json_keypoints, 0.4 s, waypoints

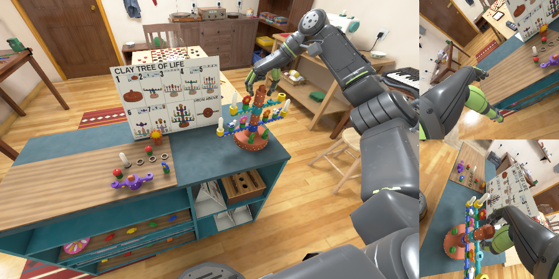R 556 -358 233, 1 -1 -100, 40 92 -1, 44, tips 15 17 124, 23 76 125, 6 76 125, -10 42 60, -21 39 54. L 377 398 265, 1 0 -100, -100 0 -1, 96, tips 15 12 123, 21 -106 124, 4 -106 125, -13 -107 122, -28 -104 102. Base. Camera 99 -24 533, 67 -21 -71, -30 -95 0
{"right": {"points": [554.2, -356.7, 353.1, 542.8, -387.8, 233.3, 568.5, -328.7, 232.9], "thumb": [14.9, 16.8, 124.3], "index": [23.3, 76.0, 124.8], "middle": [6.4, 76.5, 125.2], "ring": [-10.3, 41.5, 59.7], "little": [-21.2, 39.1, 54.3]}, "left": {"points": [375.7, 397.3, 385.0, 318.8, 397.7, 264.4, 434.8, 397.6, 265.5], "thumb": [15.1, 12.0, 123.1], "index": [21.1, -105.7, 124.2], "middle": [4.0, -106.2, 125.3], "ring": [-12.5, -106.9, 121.6], "little": [-28.1, -104.4, 102.2]}, "base": [0.0, 0.0, 0.000]}

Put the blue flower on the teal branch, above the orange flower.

{"right": {"points": [554.3, -356.6, 354.6, 543.4, -386.5, 234.8, 568.0, -329.7, 234.4], "thumb": [14.9, 19.9, 124.3], "index": [23.3, 73.1, 125.8], "middle": [6.4, 74.0, 125.1], "ring": [-10.3, 40.8, 65.2], "little": [-20.6, 38.8, 59.1]}, "left": {"points": [375.5, 397.0, 385.1, 318.7, 397.4, 264.5, 434.7, 397.4, 265.7]}, "base": [0.0, 0.2, 0.000]}
